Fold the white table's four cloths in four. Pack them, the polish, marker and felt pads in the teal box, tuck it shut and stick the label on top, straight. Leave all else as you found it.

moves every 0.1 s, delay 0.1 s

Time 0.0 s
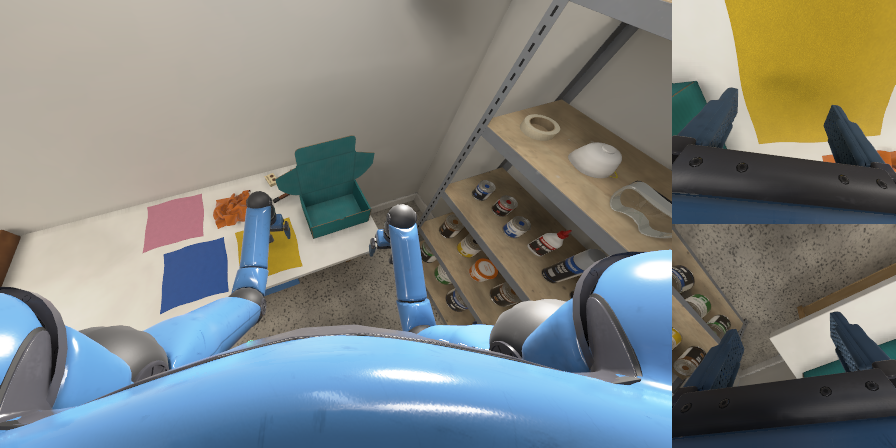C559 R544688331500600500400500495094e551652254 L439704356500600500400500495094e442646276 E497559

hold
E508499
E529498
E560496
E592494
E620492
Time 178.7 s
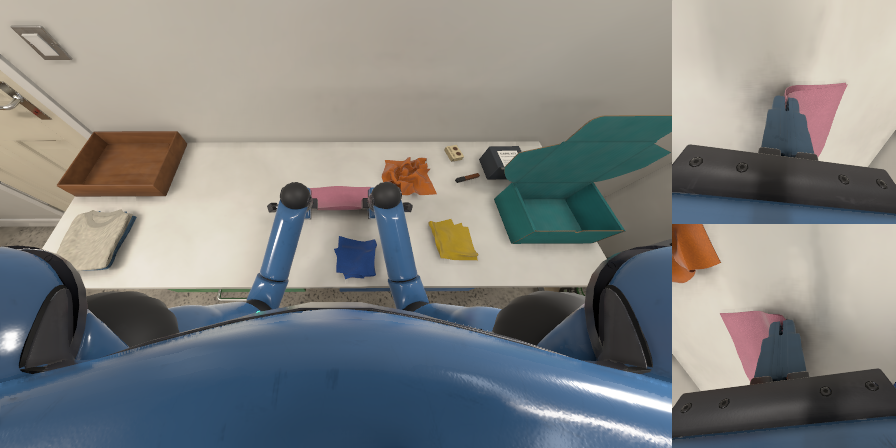C563 R532674353500591541499541409002e550650257 L474674353500591541501459591002e449650259 E500563

R500504489502500500500 L500504488502500500500
R500504488501500500500 L500503489502500500500
R500503489502500500500 L500503489
R500502490502500500500 L500503489501500500500
R500502490502500500500 L500501491502500500500
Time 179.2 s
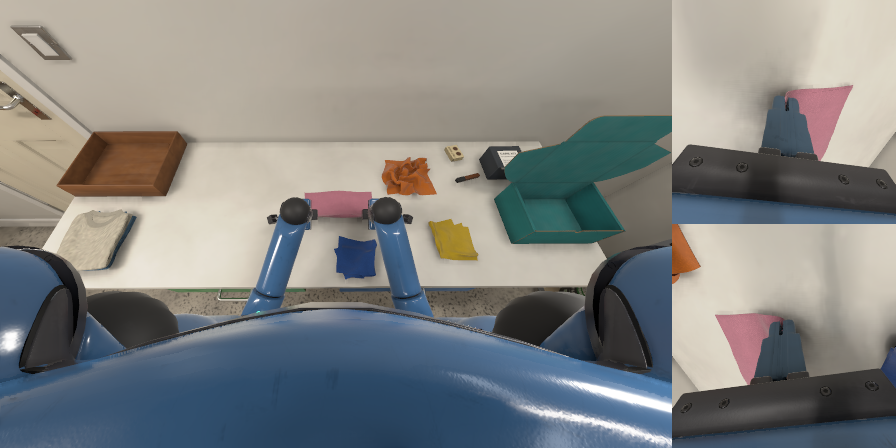C563 R532677347500589545499545411002e552651248 L474677347500590544501456590002e447651251 E500563

R500501492 L500501491502500500500
R500501493501500500500 L500501493502500500500
R500500496 L500500496
hold
hold
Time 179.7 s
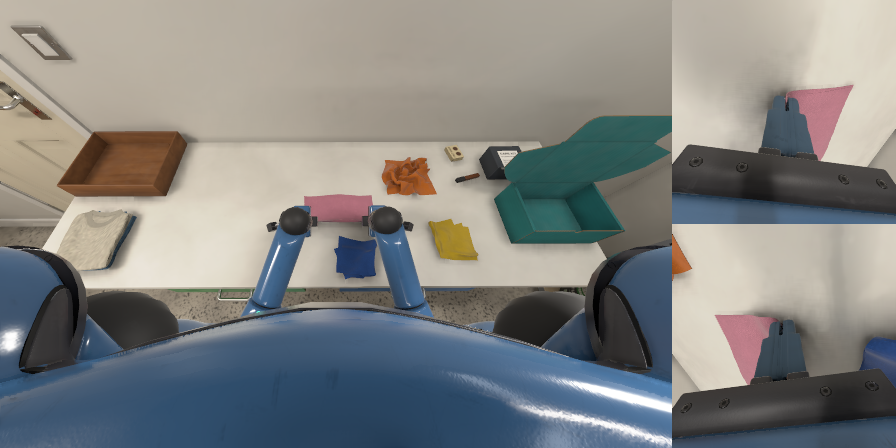C563 R532677343500588547499547412002e553651243 L474677343500588547501453588002e444651245 E500563

R500500500
hold
hold
R500499499501500500510 L500500499500500500510
R500499500501500500509 L500500499500500500509
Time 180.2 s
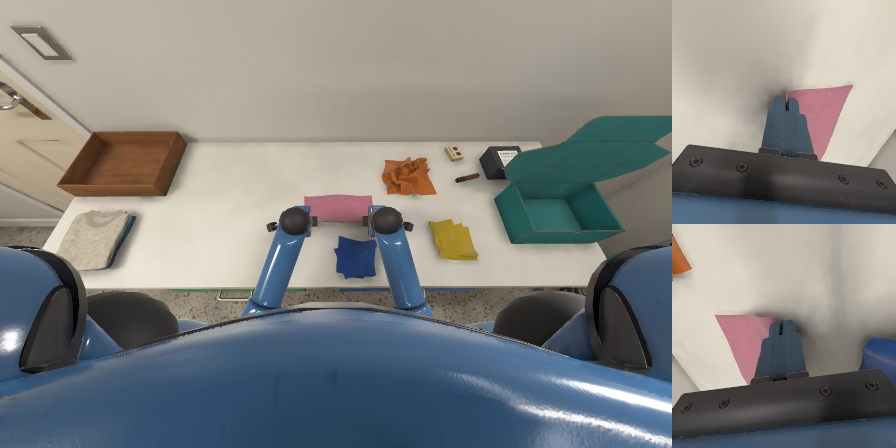C563 R532677342500588547499547412002e553651243 L474677343500588547501453588002e444651245 E500563

L500499500
R500500500
hold
hold
R500499500500500500511 L500499499500500500510
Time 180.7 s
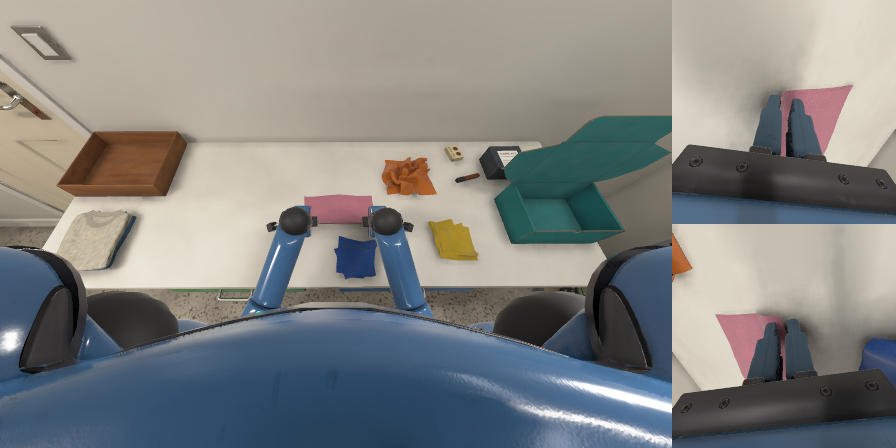C563 R532677342500588547499547412011e554651242 L474677343500588547501453588012e444651245 E500563

R500498499
R500497498499500500513 L500498498499500500512
R500497495497500500500 L500497496498500500500
R500496493496500500500 L500496493497500500500
R500495490496500500500 L500495490496500500500
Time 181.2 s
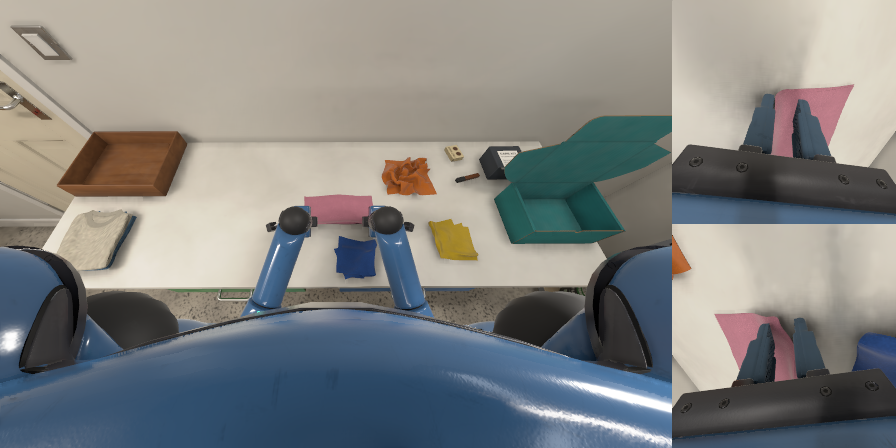C563 R532676341500589545499545411024e553651243 L474676341500589545501455589023e445651246 E500563

R500494489496500500500 L500493489496500500503
R500493489496500500500 L500492489496500500500
R500490491497500500506 L500490491497500500504
R500486493499500500500 L500487493499500500500
R500483494501500500510 L501482494501500500504
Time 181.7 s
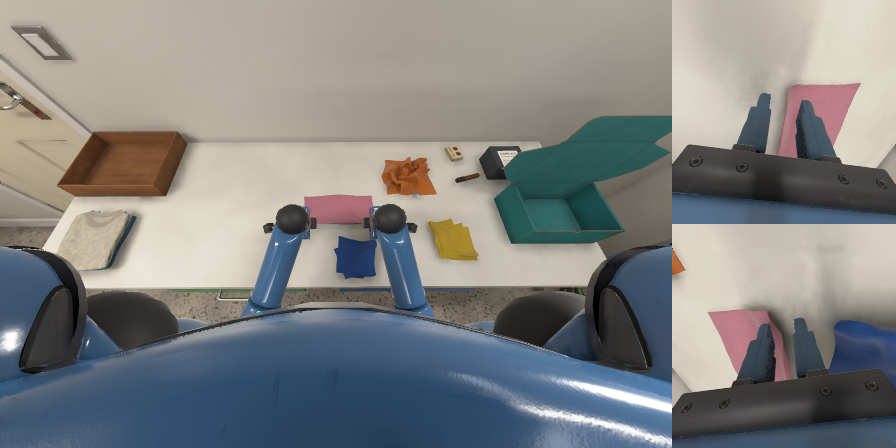C563 R532671335500592539499539408024e553651243 L474671336500592540501460592030e445651246 E500563

R500479495 L500479495
R500482496501500500500 L500483496
L500492499
L500498500
R500500500
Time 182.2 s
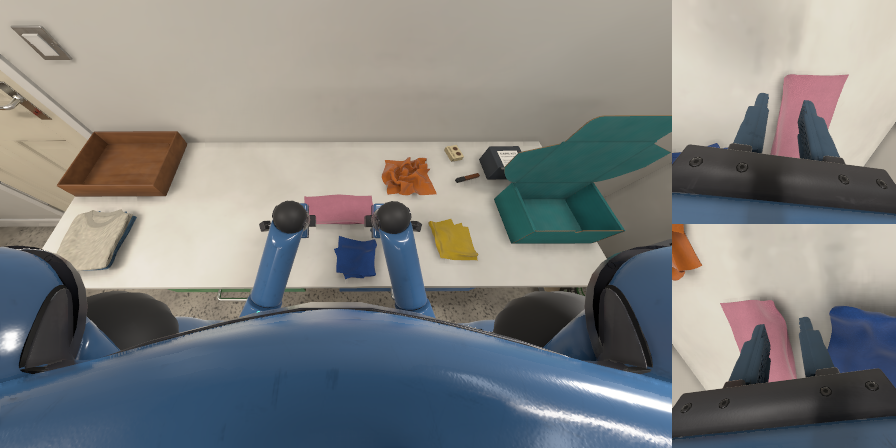C563 R531664334500591541499541409034e553651244 L474664334500591540501460591034e445651248 E500563

hold
hold
hold
R500498500 L500498500
R500492500e500492501 L500492500e500492499
R500483500e500483500 L500483500e500483499
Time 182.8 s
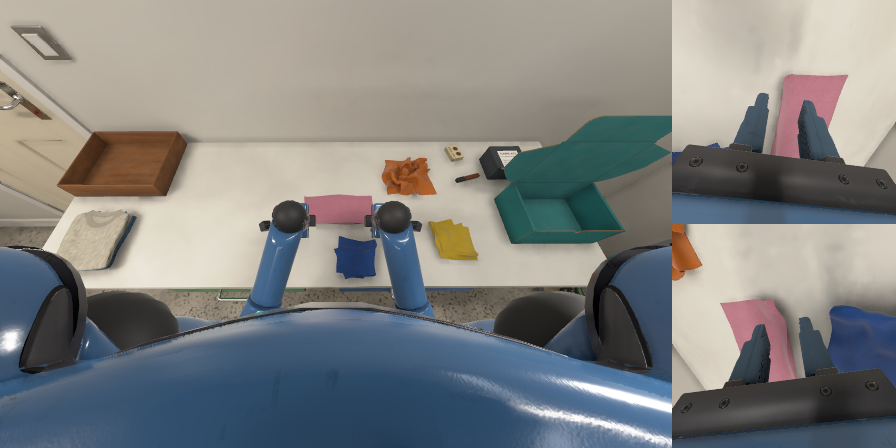C563 R531664334500591541499541409034e553651244 L474664334500592540501460592034e445651248 E500563

R500477500e500478501 L500477500e500478500
R500474500e499479503 L500474500e501479502
R500476500e499480503 L500476500e501480501
R500480500e500480501 L500480500e500480500
R500481500e500480500 L500481500e500480499
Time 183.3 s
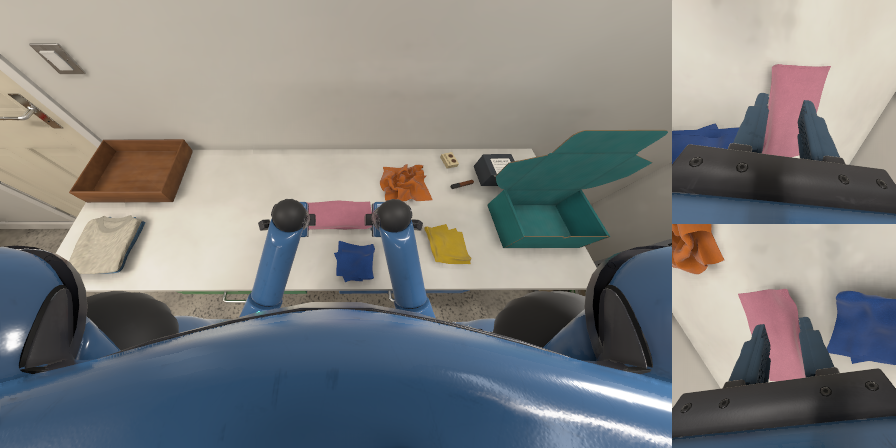C563 R531662334500591541499541409034e553652245 L474662334500591540501460591034e446652249 E500563

R500482500e500480499 L500481500e499480498
R500487499e501480496 L500486500e498480496
hold
R500499500
hold
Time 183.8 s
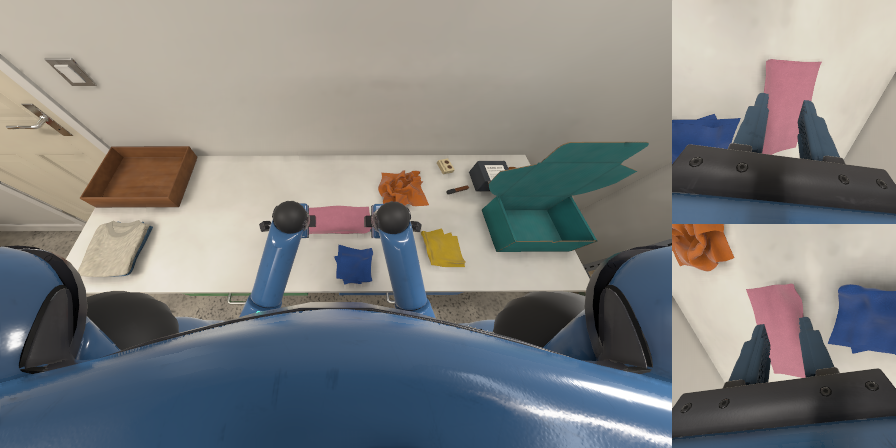C563 R531665334500591541499541409034e553651244 L474664334500592540501460592034e445651248 E500563

hold
hold
R490500504498507502500 L489500499499495499500
R480501508496514504503 L479502497498491497500
R476503510495516504500 L475503497497490496500
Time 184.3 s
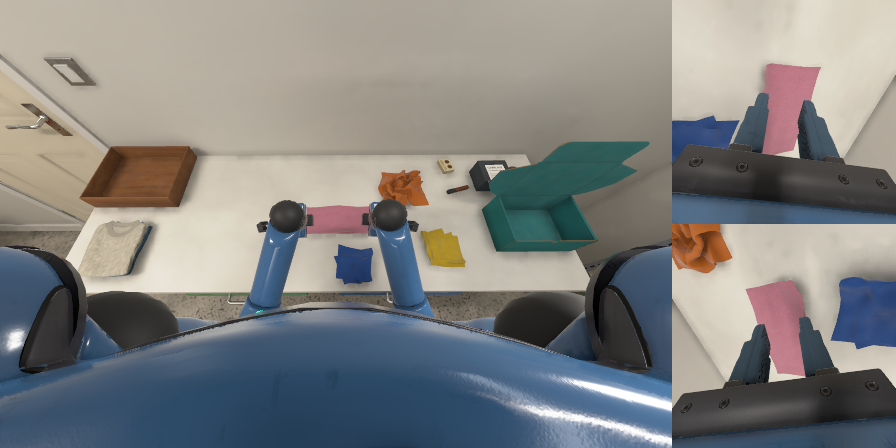C563 R528665335501592539492539408034e552651246 L470664334499592539495461592034e445651248 E500563

R476504510494516505504 L475503498497489496500
R477505510494516505500 L476502499497489496500
R478506510495516505500 L477502498497489496500
R477506509495516505500 L478502498497489497500
R477506508495516505503 L478502498496490497500
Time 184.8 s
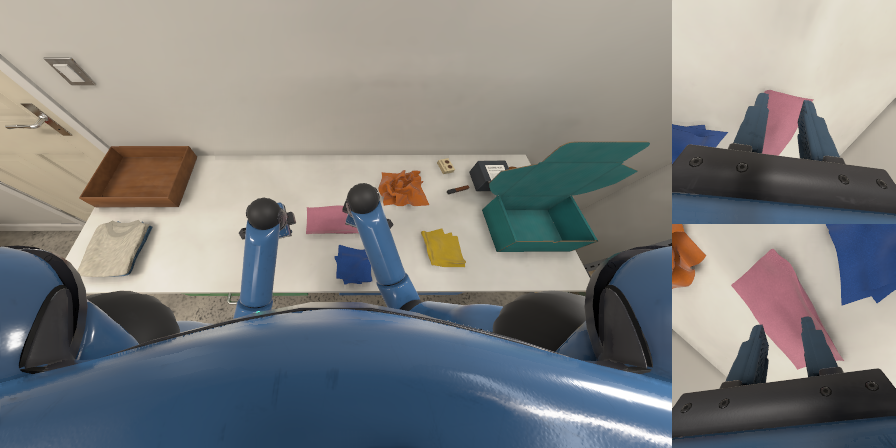C563 R516668341503596529460528413038e546650260 L457666333499594534474467591034e445651245 E500563

R477507508495516505500 L478502498496490496500
R477508509495516505500 L478502499497489496497
R477508509495516505500 L479502499497489497500
R478508508495516505500 L480502499497490497500
R479508508496517504500 L480502499498492498500
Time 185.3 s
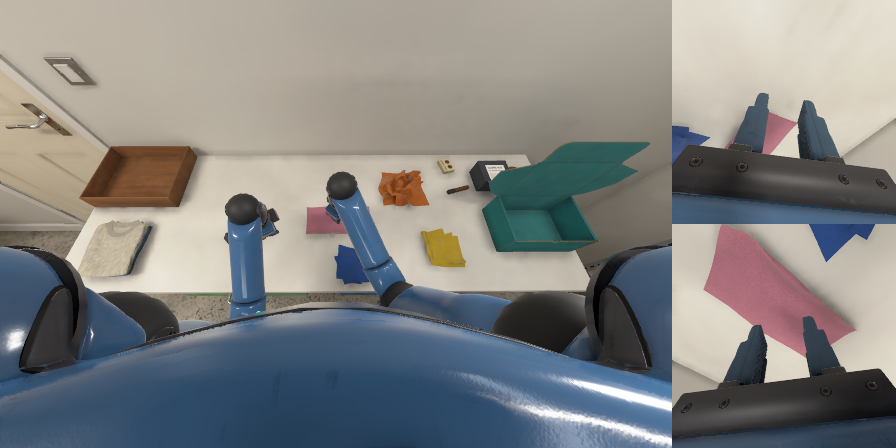C563 R503672346502598519433515427041e539647270 L445667332500596527454476585031e445651247 E500563

R479509508497517502500 L480502499498494498500
R478510508497517501500 L480501499499494499500
R479511508497517501500 L480501500499494499500
R479512508497516501500 L480502500499495499500
R479514508497516501500 L481502500499495499500
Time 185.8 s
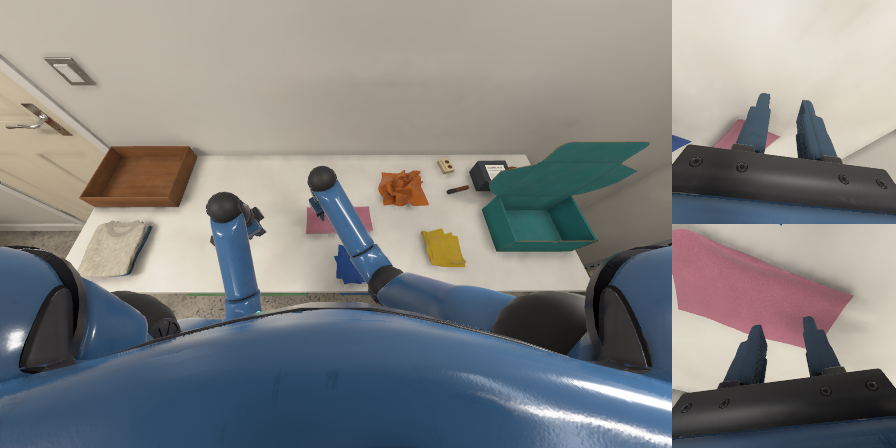C563 R491678350504599511413509452041e532642278 L434668332500597525443480580031e445651249 E500563

R479515508497517501500 L482501500499494499500
R479515507497517501500 L482501500499494499500
R480516507497517501500 L482502499499495499500
R480517507497517501500 L482502499499495499500
R479518507497517501500 L483501500499494499500
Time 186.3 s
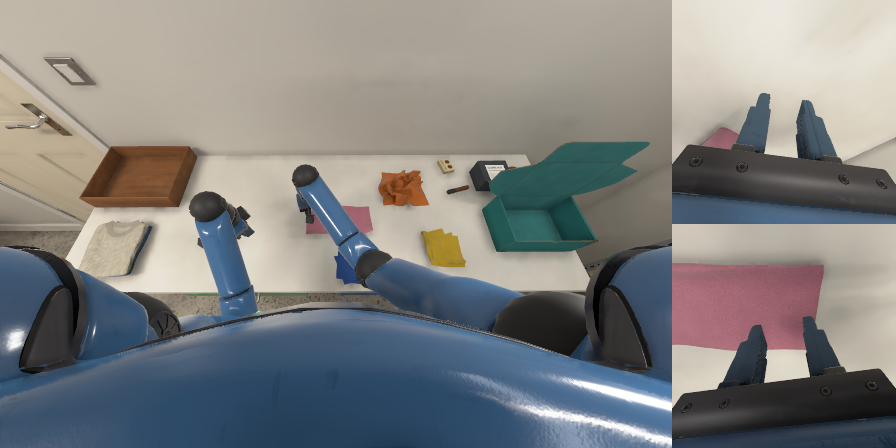C563 R480687355505600504402505483041e524636287 L424670332500597523435483574031e443651251 E500563

R481516507498515501500 L484501501499495499500
R489510504499509501500 L490501501499497499500
hold
hold
R501499499
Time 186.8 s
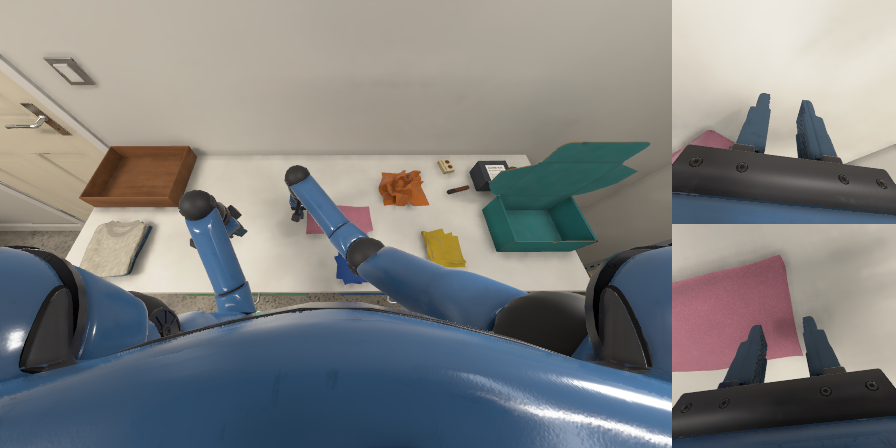C563 R473693357504600500400504500041e518630292 L418670332501598521430485570031e442651254 E500563

R500499500500500500500
hold
R500503500
R500510499
R501513498 L500499499
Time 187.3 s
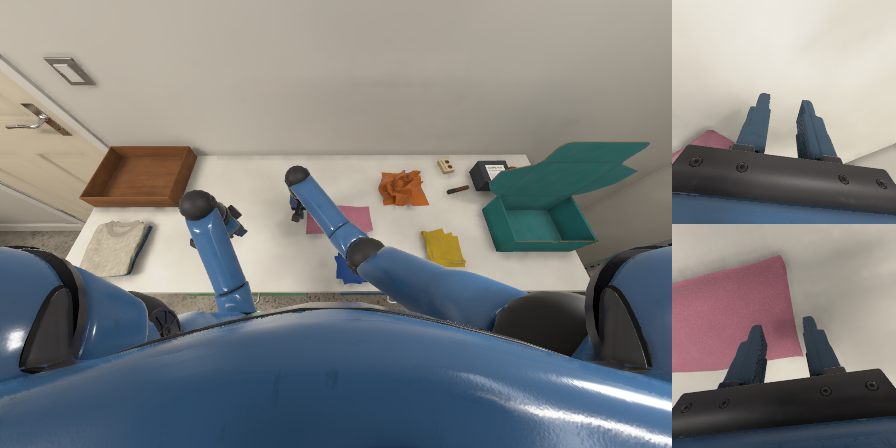C563 R473694357504600500400504500041e518630293 L418670332500598521430485570031e442651254 E500563

R500511499
R500509499
R500507500
R500506500
R500504500
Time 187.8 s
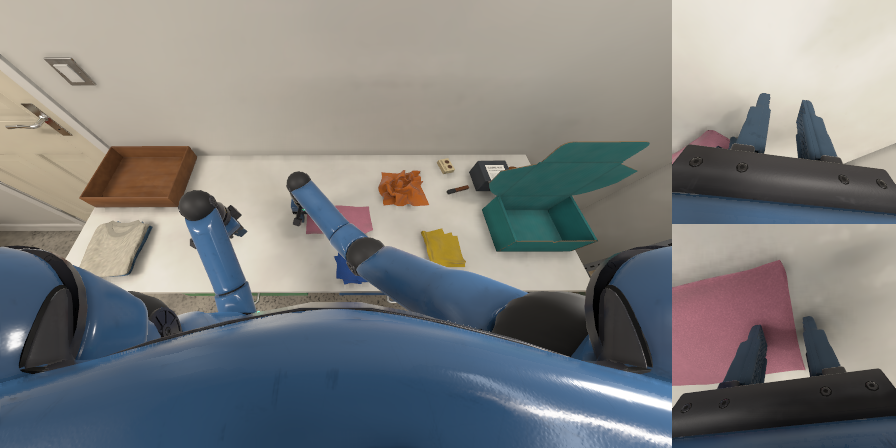C563 R473700357504600500400504500041e518630293 L418670332500598521430485570031e442651254 E500563

hold
hold
R501502500500500500497
R502502500500500500494
R503502500
R504501499500500499496
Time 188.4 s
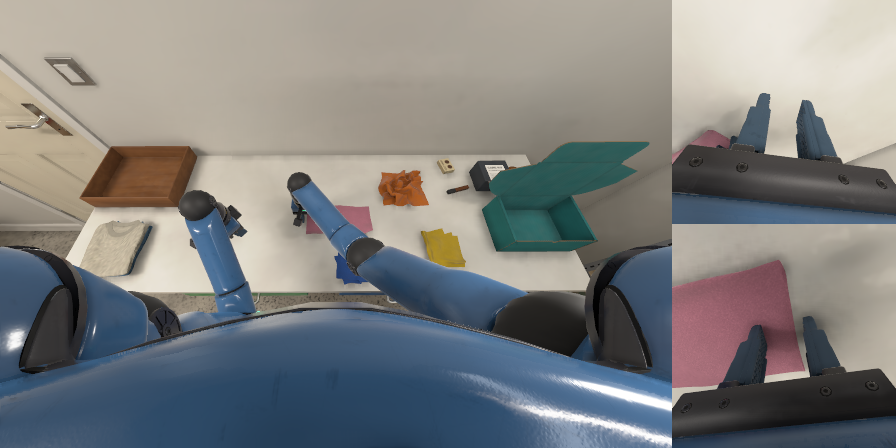C563 R473700357503600500400503500036e518630293 L418670332500598521430485570031e442651254 E500563

hold
R503501500499500500495
hold
R503501500500500500497
R503501499
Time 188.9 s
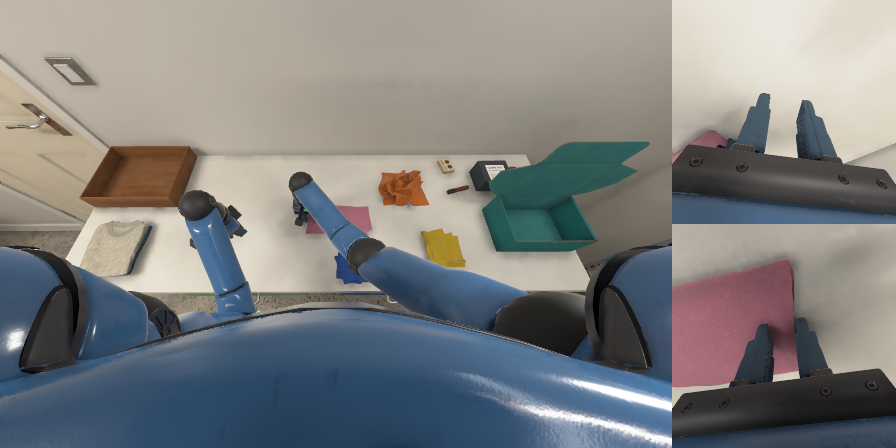C563 R475700357504600500400504500027e519630293 L418670332500598521430485570031e442651254 E500563

R503502499500500500497
hold
R502502500500500500496
R503502500
R503502500500500500497
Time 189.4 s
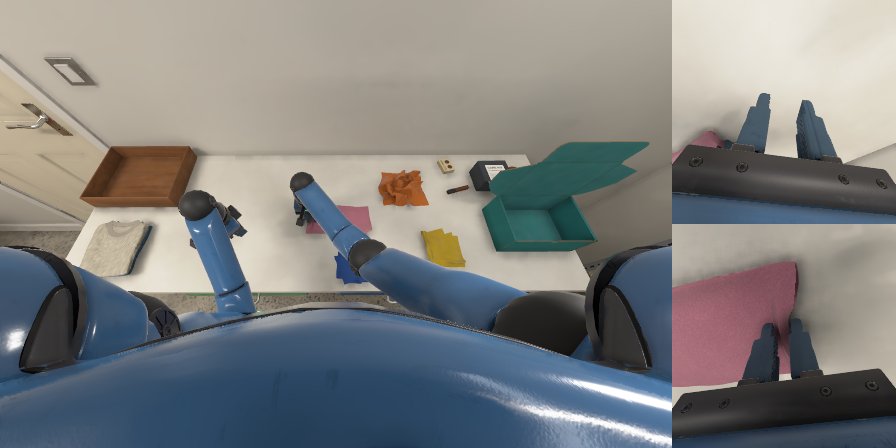C563 R476700357504600500400504500017e519631292 L418670332500598521430485570031e442651254 E500563

hold
R502502499500500500497
R503502499
R503502499499500500497
R503502499
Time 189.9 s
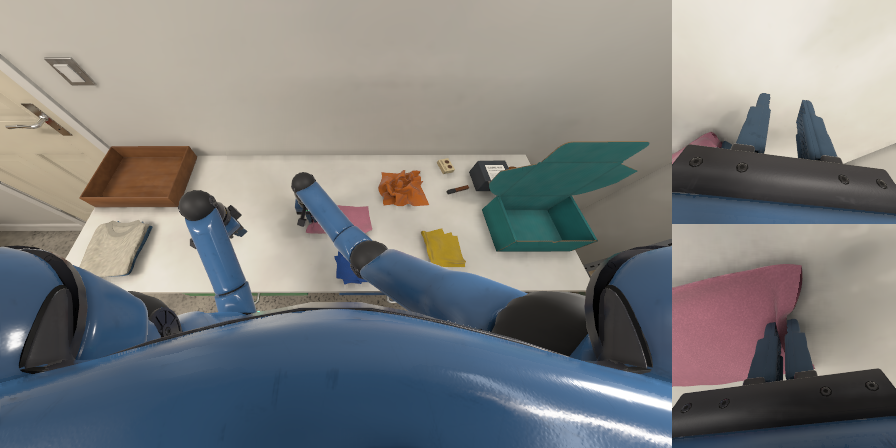C563 R477700357504600500400504500010e520632292 L418670332500598521430485570031e442651254 E500563

R503502500500500500497
R503502500
R503502499
R503502499
hold
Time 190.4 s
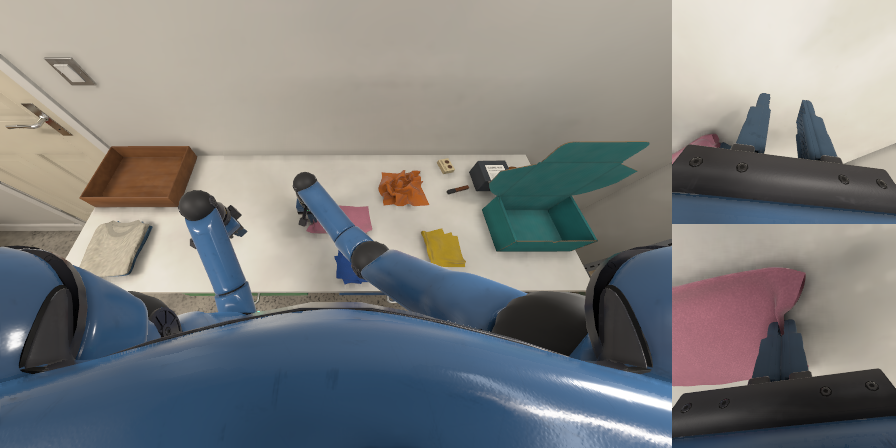C563 R478700357503600500400503500005e521632291 L418670332500598521430485570031e442651254 E500563

hold
hold
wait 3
R504494499500500502500
R506487499500500504500
R506484501500500505500
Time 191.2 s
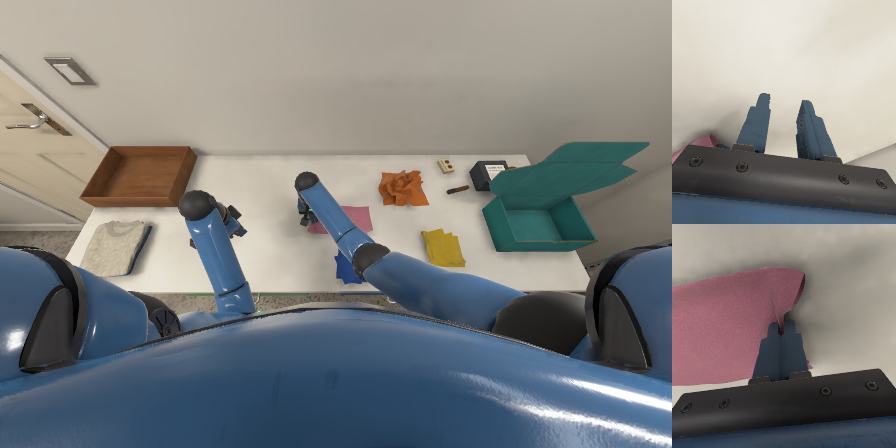C563 R479698356501600500400501500004e522633290 L418670332500598521430485570031e442651254 E500563

R506484500499500506500
R506485500500500506500
R507487500500500506500 L500500500
R508488500500500506500
R509489500500500506500
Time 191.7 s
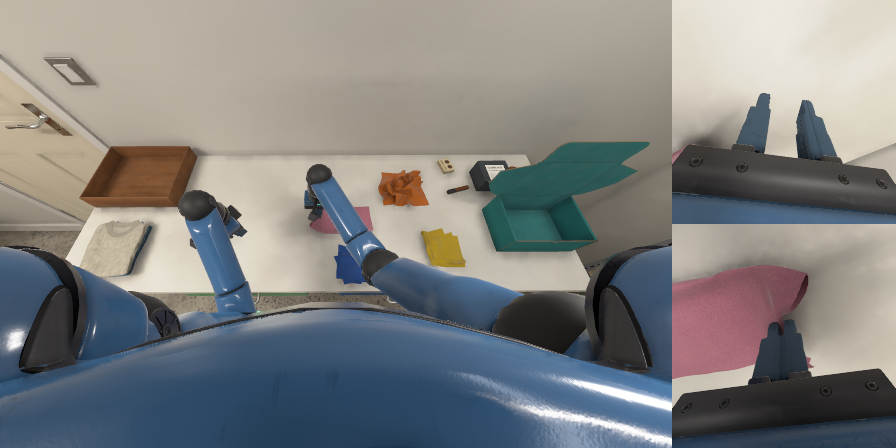C563 R483690357490600500400490500004e528637288 L418670332500598521430485570031e442651254 E500563

R509490500500500507500
R510491500499500507500
R511491500499500506500
R511492500500500506500
R512493499500500507500
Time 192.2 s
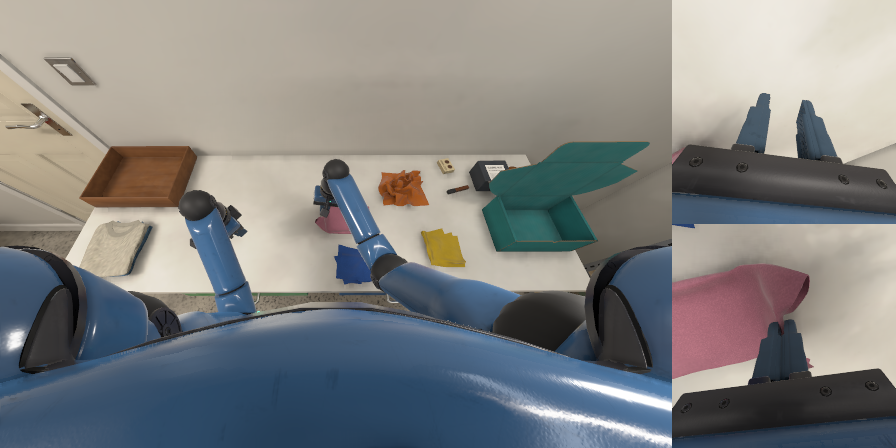C563 R488685357478598500402478500004e534640285 L418670332500598521430485570031e442651254 E500563

R512493500500500507500
R513493500500500507500
R513494500500500507500
R514494500500500508500
R515495500500500508500
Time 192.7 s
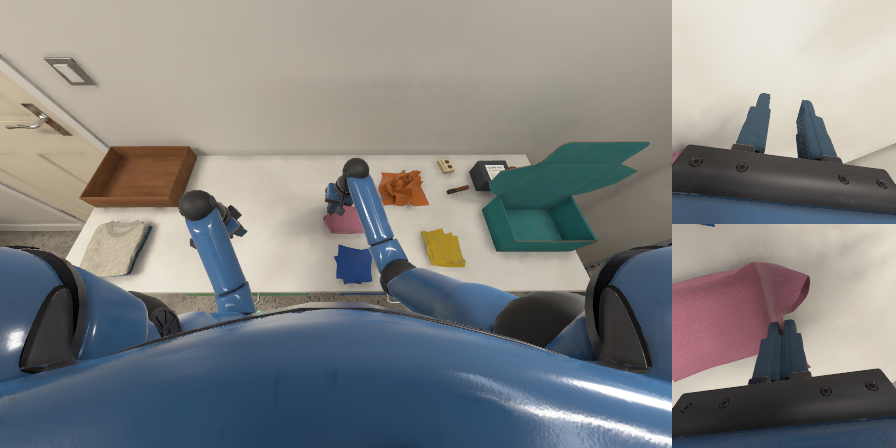C563 R495681356465594500406465500004e540642282 L418670332500598521430485570031e442651254 E500563

R516496500500500507500
R515496500500500506500
R509498500500501504500
R503499500
hold
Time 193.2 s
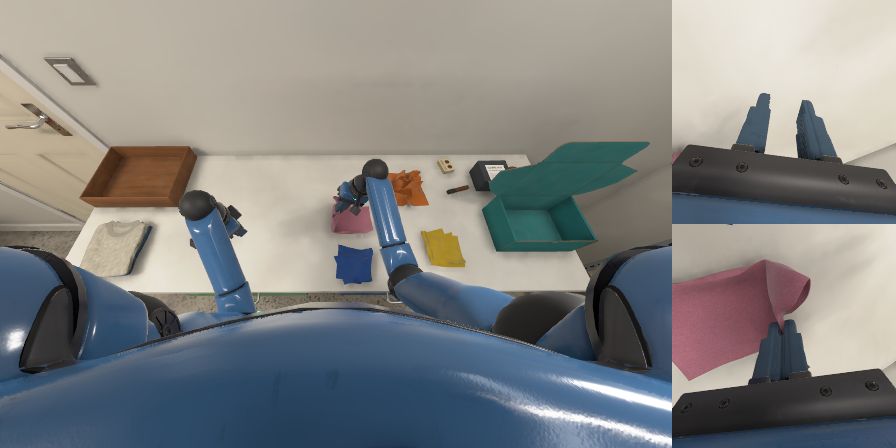C563 R502679356455589501411455501004e545644280 L418670332500598521430485570031e442651254 E500563

hold
hold
hold
R506501500500500503500
R512503500500500506500
R514505500500500507500
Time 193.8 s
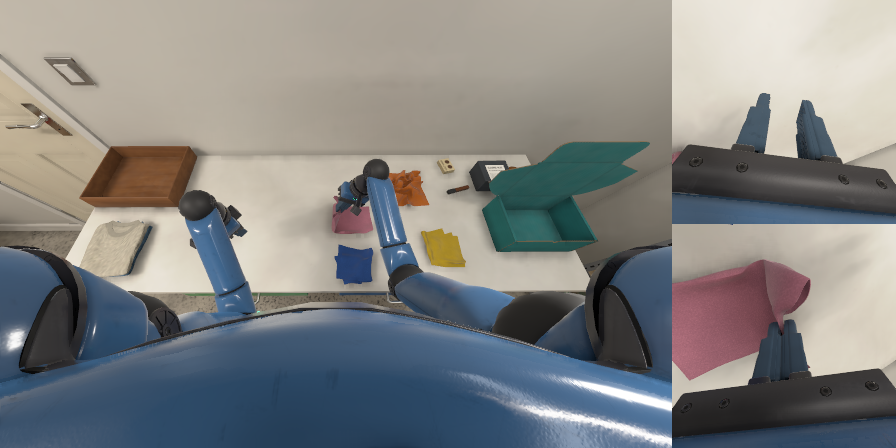C563 R503679356454589501411454501004e546644279 L418670332500598521430485570031e442651254 E500563

R514505500500500506500
R513505500500500506500
R512505500500500506500
R511505500500500506500
R511505500500500506500
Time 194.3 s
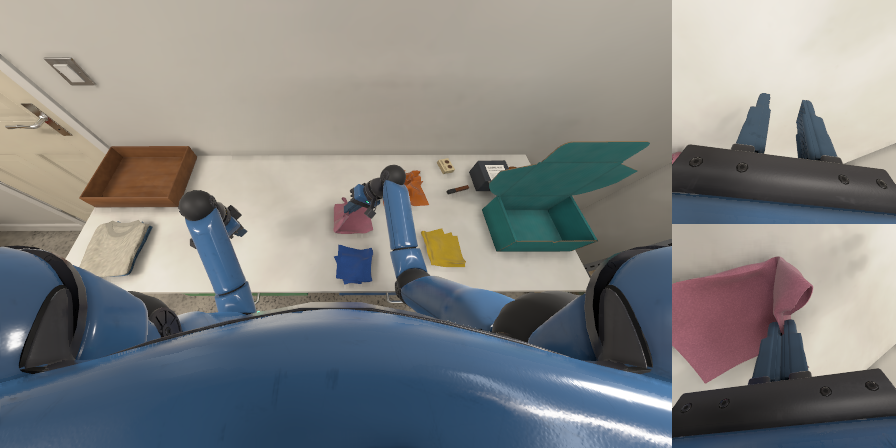C563 R510682356443582501418443501004e550645277 L418670332500598521430485570031e442651254 E500563

R512507499500500505500
R511507499500500505500
R510508500500500504500
R510508500500500504500
R510508500500500504500
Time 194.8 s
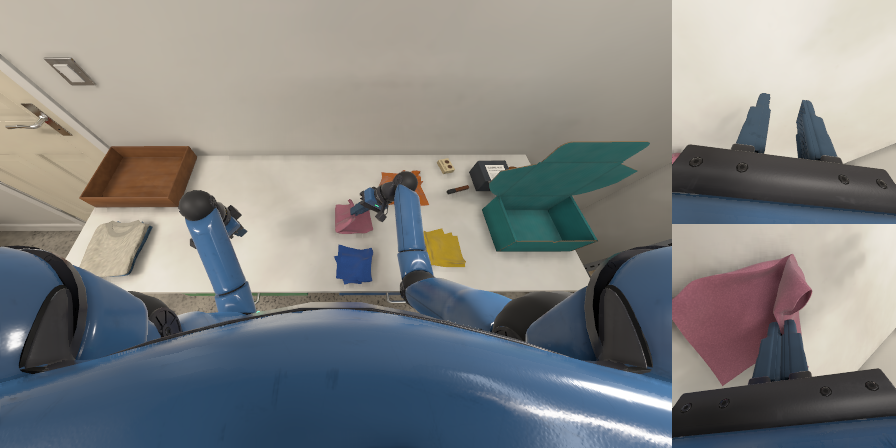C563 R516686356436576501424436500004e553646276 L418670332500598521430485570031e442651254 E500563

R509509500500500504500
R509509500500500504500
R509508500500500504500
R508507500500500503500
R508507500500500502500
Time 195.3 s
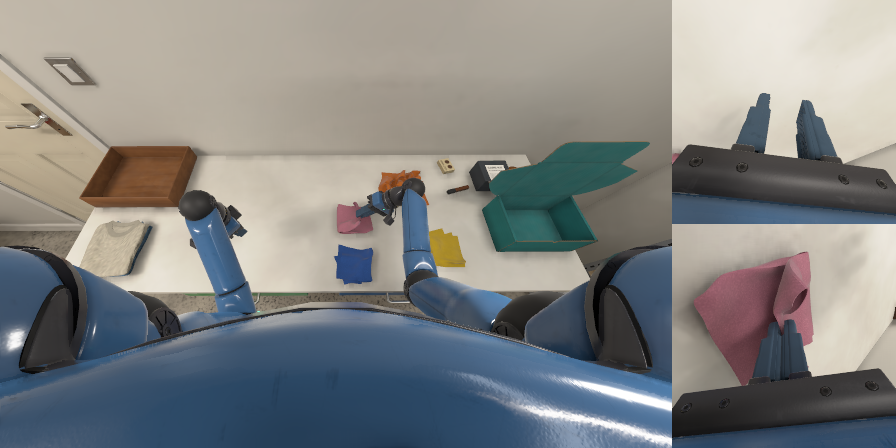C563 R521691356430571500429430500004e555646277 L418670332500598521430485570031e442651254 E500563

R508507500500500502500
R507506500500500502500
R505504500
hold
hold
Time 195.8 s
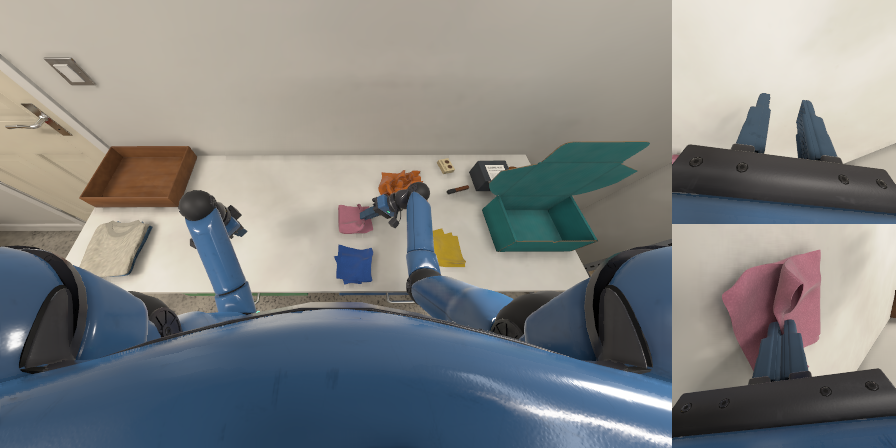C563 R525694356427569500431427500004e557645277 L418670332500598521430485570031e442651254 E500563

hold
hold
R499499500500500500510
R500499500500500500506
hold
hold
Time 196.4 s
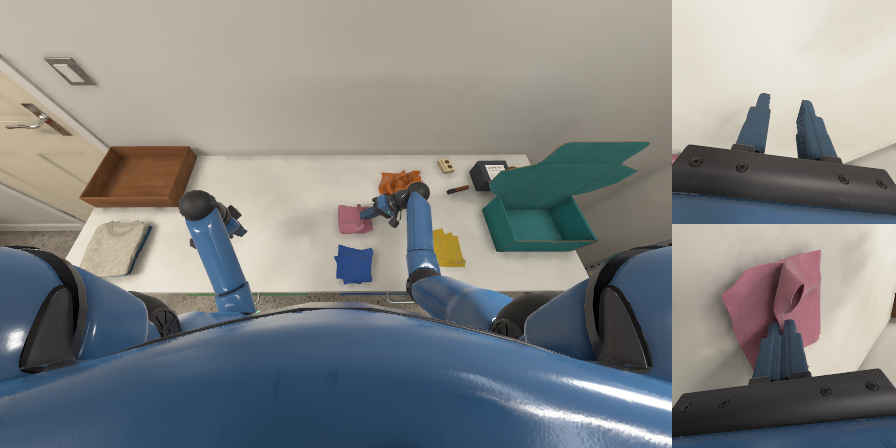C563 R525694356427569500431427500004e557645277 L418670332500598521430485570031e442651254 E500563

hold
hold
R500500500500500500497
hold
R500499500500500500511
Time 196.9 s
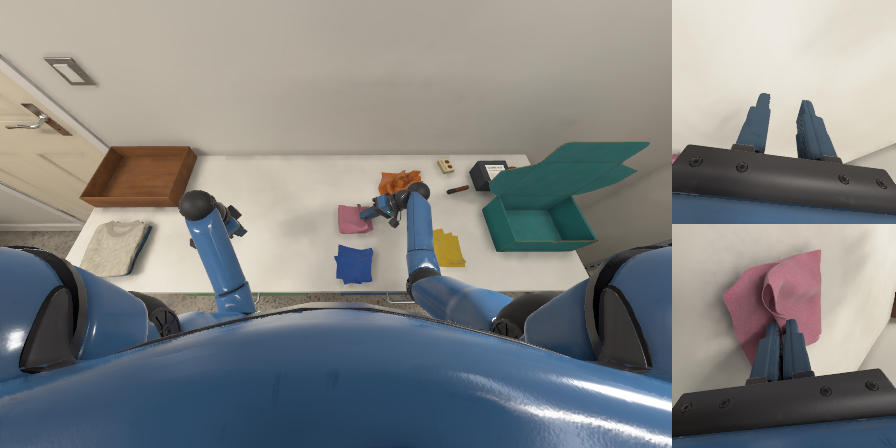C563 R525694356427569500431427500008e557645277 L418670332500598521430485570031e442651254 E500563

hold
R501499499500500500521
R501498499
R501498500
R503498500500500499500
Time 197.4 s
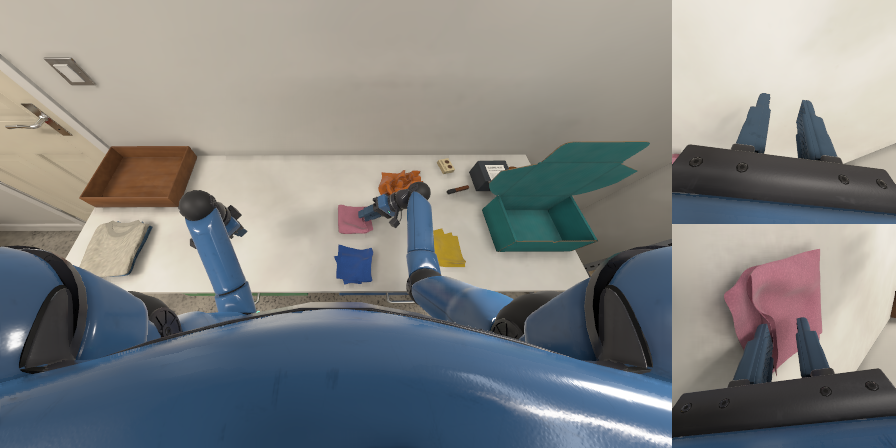C563 R526694356427569500431427500029e557645277 L418670332500598521430485570031e442651254 E500563

R505498500500500498500
R507498500500500497500
R510498500500500497503
R512497500500500498500
R512496500500500497500
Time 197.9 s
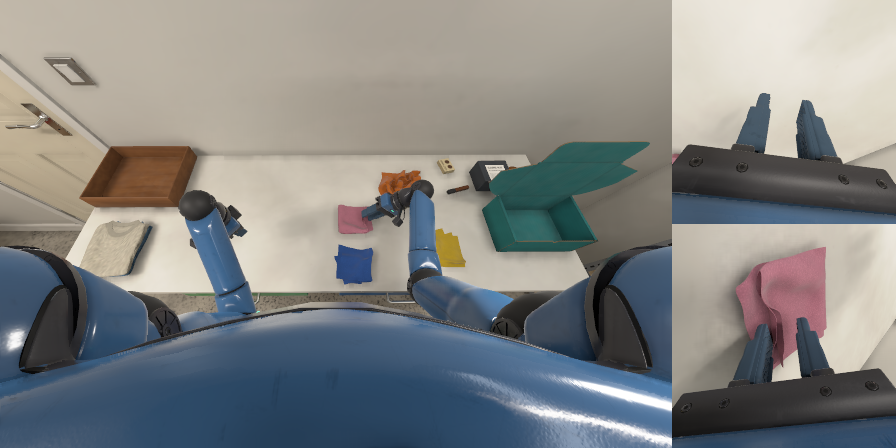C563 R530693356430572500428430500029e558645277 L418670332500598521430485570031e442651254 E500563

R512495500500500497500
R512495500500500497500
R512494500500500495500
R513492500500500492503
R513489500500500491500
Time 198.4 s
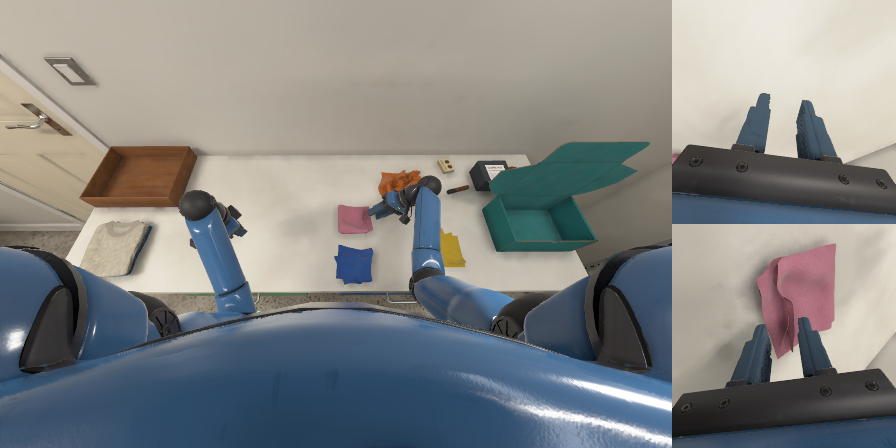C563 R536690356436577500423436501035e559645277 L418670332500598521430485570031e442651254 E500563

R513487500500500491500
R513485500500500491500
R513485500500500491500
R508490500
hold
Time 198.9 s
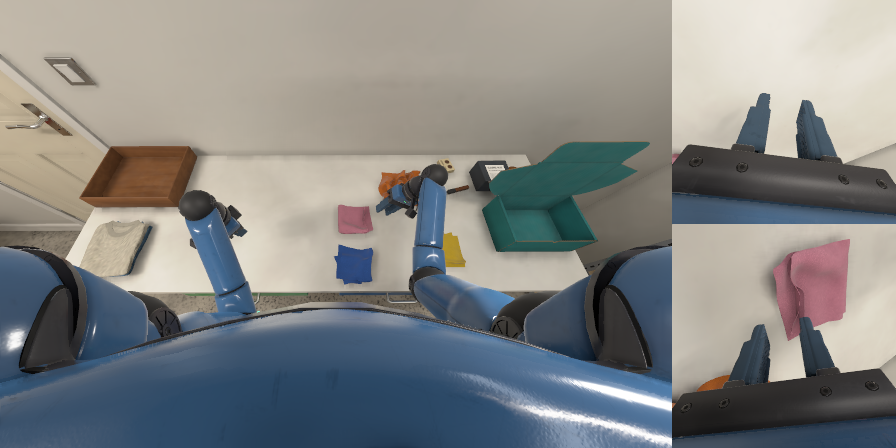C563 R543683356450587501413450501035e559645278 L418670332500598521430485570031e442651254 E500563

hold
hold
R500500499
R499499498500500499500 L501500500500499500500
R495497493500500496500 L508501500499494499500
R491495487500499492496 L515502500498490498497
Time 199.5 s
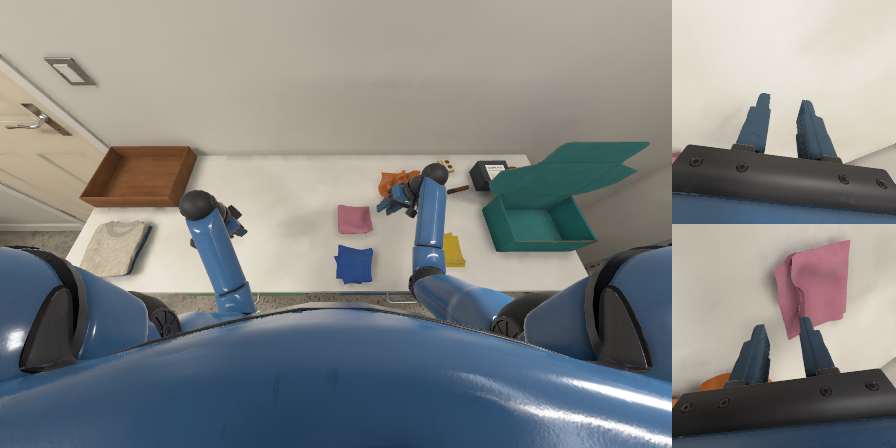C563 R543682356451587501413451501035e559645278 L419670332500598521428485568031e442651254 E500563

R488495484500499491500 L519502500498488498500
R486496483500500491493 L520502500498487498500
R486497483500500491500 L520502500498487498500
R485498483500500491497 L520503499498488497496
R484499482500500491500 L520504499498487497500
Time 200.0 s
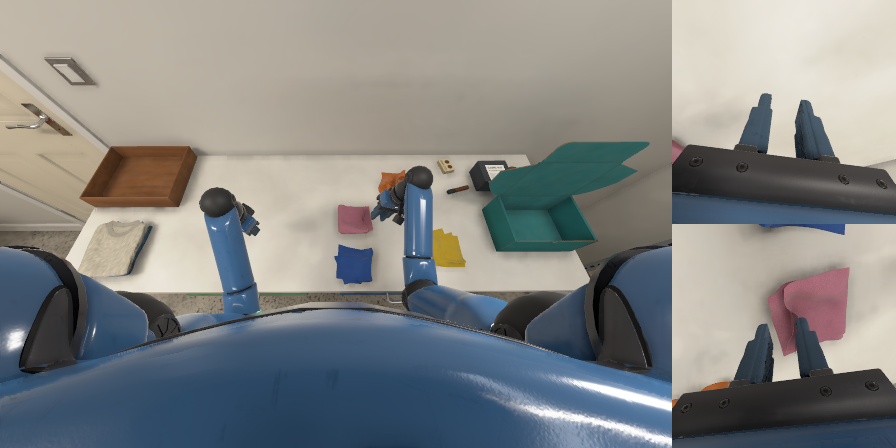C563 R536680347467594501406467500025e554648271 L430671332499599517414490550024e443651253 E500563

R484500482500500491500 L520504500498487497500
R483502481499500492500 L521504500498488498500
R481503481499500493500 L522504499498488498500
R480505480500500493500 L522504498499488498500
R479507479500500492500 L522504497499488498500
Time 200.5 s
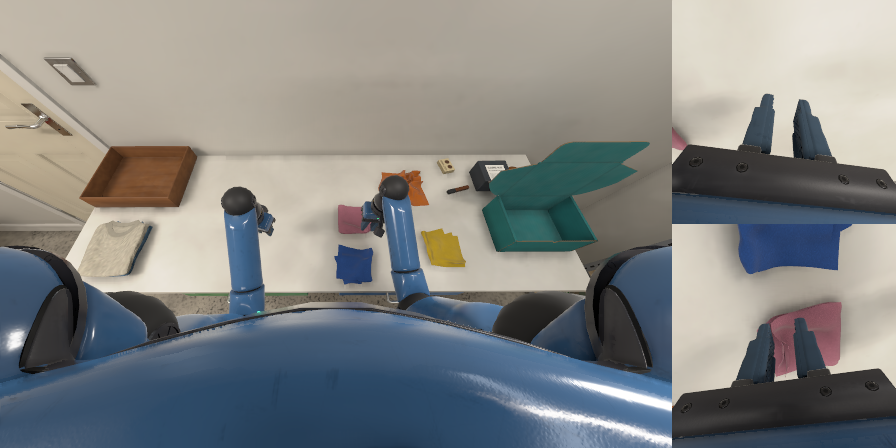C563 R526681337483598500402483501025e550649263 L441674332499599513404496528024e444651253 E500563

R478509479500500492500 L522504497499488498500
R477511479500500492500 L522504497498488498500
R476513478500500493500 L523504497498488498500
R477512479500500493500 L522504497499488498500
R486507487 L514503497
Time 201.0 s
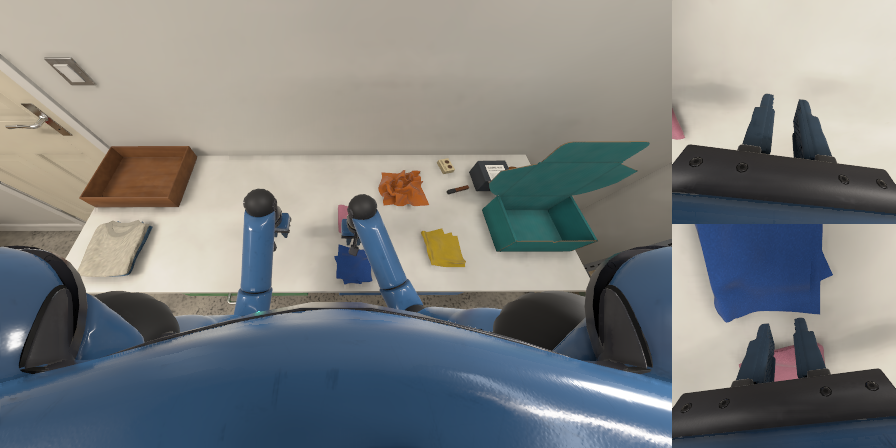C563 R514687325498600500400498501025e548650256 L454676330500599510400499505024e445651252 E500563

R496502496 L505501499500498499500
L500500500
R500500500
hold
hold
hold
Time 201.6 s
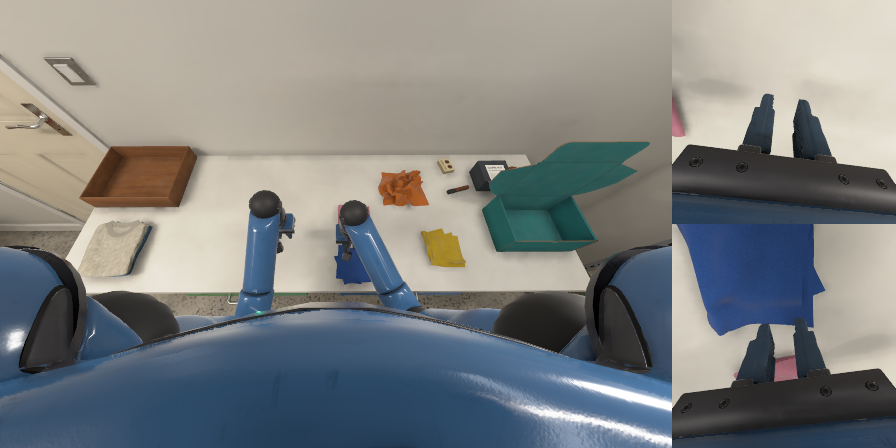C563 R511688323500600500400500501025e548651255 L456677329500599510400500501024e446651251 E500563

R499500501
hold
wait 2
R499507499
R499515498
R499517498
